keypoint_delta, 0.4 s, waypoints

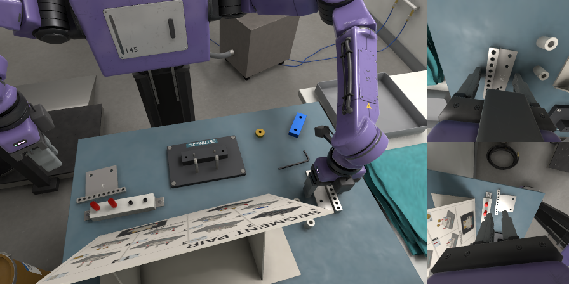R -327 434 276, 0 100 0, -53 0 85, 21. L 264 623 294, 0 100 0, -99 0 -11, 72. Base. Camera 1537, -2 81 58, 100 2 0

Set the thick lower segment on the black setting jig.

R500500500 L500500500538500503462500495
